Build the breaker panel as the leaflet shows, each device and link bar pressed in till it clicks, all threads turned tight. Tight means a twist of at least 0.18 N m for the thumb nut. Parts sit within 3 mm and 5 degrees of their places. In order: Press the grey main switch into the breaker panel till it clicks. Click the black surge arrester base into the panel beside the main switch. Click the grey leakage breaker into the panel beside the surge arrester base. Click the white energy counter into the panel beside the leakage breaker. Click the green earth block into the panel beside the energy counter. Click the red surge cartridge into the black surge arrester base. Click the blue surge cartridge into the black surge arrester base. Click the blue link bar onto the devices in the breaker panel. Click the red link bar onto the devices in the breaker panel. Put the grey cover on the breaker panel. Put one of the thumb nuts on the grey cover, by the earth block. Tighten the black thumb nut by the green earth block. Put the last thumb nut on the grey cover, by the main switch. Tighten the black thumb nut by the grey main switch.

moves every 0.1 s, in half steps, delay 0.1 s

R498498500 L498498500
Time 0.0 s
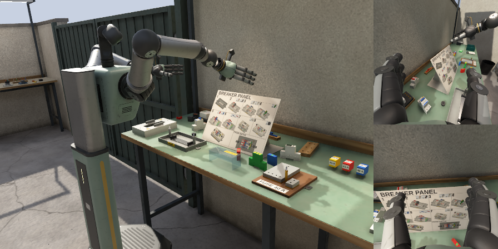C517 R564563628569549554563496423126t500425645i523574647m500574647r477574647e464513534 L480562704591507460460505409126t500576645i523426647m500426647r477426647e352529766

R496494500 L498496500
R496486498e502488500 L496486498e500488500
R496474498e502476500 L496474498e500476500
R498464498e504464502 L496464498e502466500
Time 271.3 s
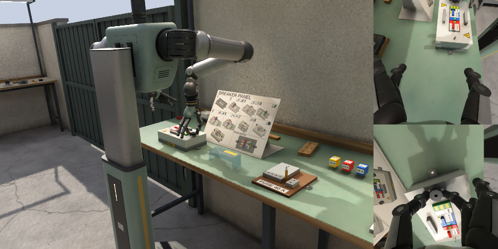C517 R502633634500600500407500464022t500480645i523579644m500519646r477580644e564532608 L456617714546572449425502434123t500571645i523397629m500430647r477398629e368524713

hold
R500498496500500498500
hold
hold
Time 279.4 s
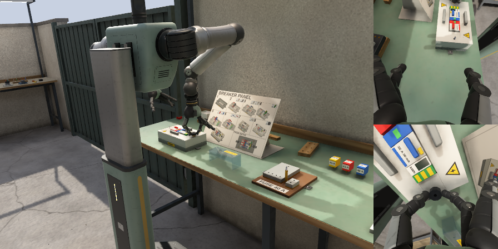C517 R502633634500600499596500527024t500478645i523598633m500519647r477602629e556512619 L456617714546572449425502434123t500571645i523397629m500430647r477398629e368524713

R500500498500606500500t500513495i500496503m500483493r500494505
R500498498500608500500t500513495i500495504m500482493r500494505e511520489
R500498498500606498500i500497502r500494505
R500498498500606498500i500498501r500494505
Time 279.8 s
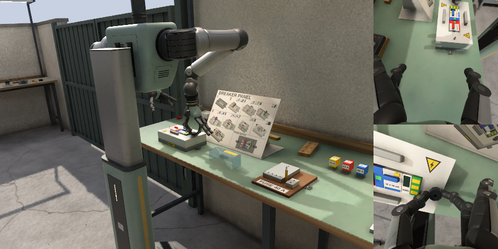C517 R502633634500600500583500444021t500479645i523592638m500518646r477597634e559518616 L456617714546572449425502434123t500571645i523397629m500430647r477398629e368523713

R502498498502608500500t500512496r500493505
R502498498502608500500i500496502r500494504
R502498498500608498500i500495503r500497502
R500498498500606498500i500494503r500497502e504516496
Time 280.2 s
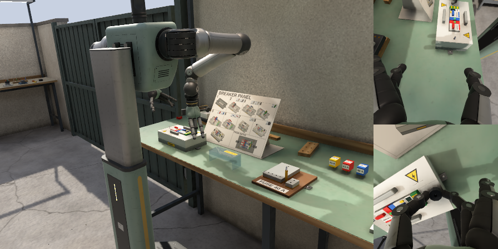C517 R502633634499600500527500404021t500479645i523589639m500518646r477591639e562524612 L456617714546572449425502434123t500571645i523397629m500430647r477398629e368523713

R500498498500608498500i500494503r500497502
R502498498502608500500
R502498498502606500500i500495502r500499500
R502498496500608500500
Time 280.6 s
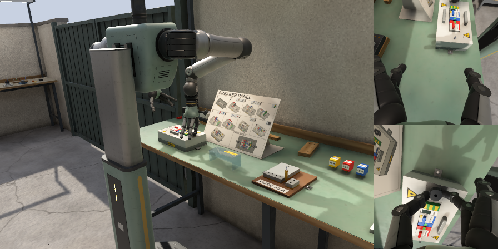C517 R502633634500600500442500419021t500480645i523582643m500519646r477586642e563528610 L456617714546572449425502434123t500571645i523397629m500430647r477398629e368524713

R502498498500600498500i500496502r500499500
R500500498500562498500r500497502
Rr500495502
R502498496
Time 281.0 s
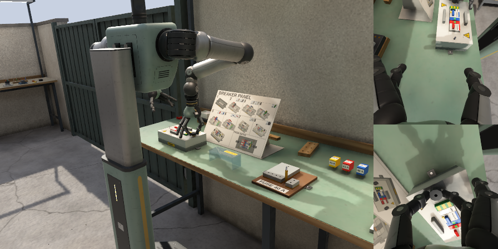C517 R502633634500600500405500470021t500480645i523578645m500519647r477585642e564533608 L456617714546572449425502434123t500571645i523397629m500430647r477398629e368524713

hold
Rr500496501
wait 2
R500498496500496500500t500506498m500490497r500501500
R502498496500494500500t500501500m500499500r500502499e498490504
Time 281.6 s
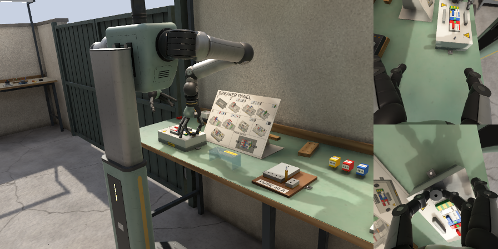C517 R502633634500600500403500474021t500480645i523577645m500519647r477577645e564533608 L456617714546572449425502434123t500571645i523397629m500430647r477398629e368524713

R502498496500494500500t500499500m500501500
R500498496500486500500
R500498496500450500500t500499500m500500499r500501500
R500498496500412500500t500499500
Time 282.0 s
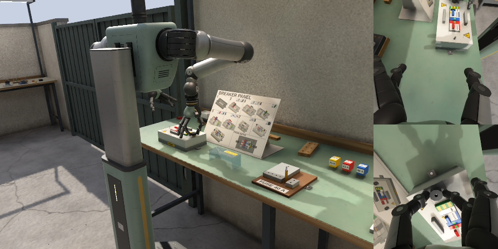C517 R502633634500600500405500468025t500479645i523577645m500521647r477579644e564532608 L456617714546572449425502434123t500571645i523397629m500430647r477398629e368524713

R500498498500394500500t500495500i500502499m500505500r500502499
R500498498500390502500t500492500i500513493m500506500r500511494e493474513
R500498498500392502500i500519489m500505500r500516490
R500498496500392502500t500496500i500519488r500516490
